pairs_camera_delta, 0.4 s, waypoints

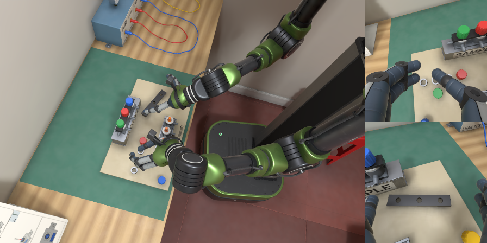R -88 -100 928, -70 -15 70, 51 -79 34, 126, tips 0 -82 141, 12 81 142, -12 81 142. L -132 96 764, -78 12 61, 39 -67 63, 17, tips 0 17 146, 12 -16 146, -12 -17 147. Camera 880, 11 -42 -90

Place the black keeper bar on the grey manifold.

R: position x=-5 y=+15 z=-1 rotation rx=-1.1 ry=+0.0 rz=+0.5 thumb thumb_x=+0 thumb_y=-1 thumb_z=-1 index index_x=+0 index_y=+0 index_z=+0 middle middle_x=+0 middle_y=+1 middle_z=+0 | L: position x=-21 y=+33 z=-18 rotation rx=+2.9 ry=-0.9 rz=-3.4 grip=-1 thumb thumb_x=+0 thumb_y=+0 thumb_z=+0 index index_x=+0 index_y=+1 index_z=+0 middle middle_x=+0 middle_y=+0 middle_z=+0
